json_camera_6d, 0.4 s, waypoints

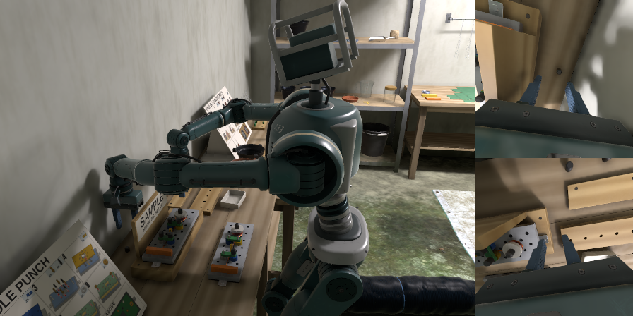R -198 124 1403, 4 91 40, 13 -40 91, 32. L -351 216 1214, 2 92 39, -98 -5 18, 48. Base. Camera 781, -2 -92 -40
{"right": {"position": [-0.198, 0.124, 1.403], "rotation": [-0.991, -0.016, 0.132, 0.127, -0.404, 0.906], "gripper": 0.032}, "left": {"position": [-0.351, 0.216, 1.214], "rotation": [-0.182, 0.390, -0.903, -0.983, -0.053, 0.175], "gripper": 0.048}, "base": [0.000, 0.000, 0.000]}

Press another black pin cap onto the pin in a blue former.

{"right": {"position": [-0.295, 0.135, 1.485], "rotation": [-0.984, -0.037, 0.177, 0.176, -0.407, 0.896], "gripper": 0.032}, "left": {"position": [-0.351, 0.216, 1.215], "rotation": [-0.182, 0.391, -0.902, -0.983, -0.053, 0.175], "gripper": 0.048}, "base": [0.000, 0.000, 0.000]}
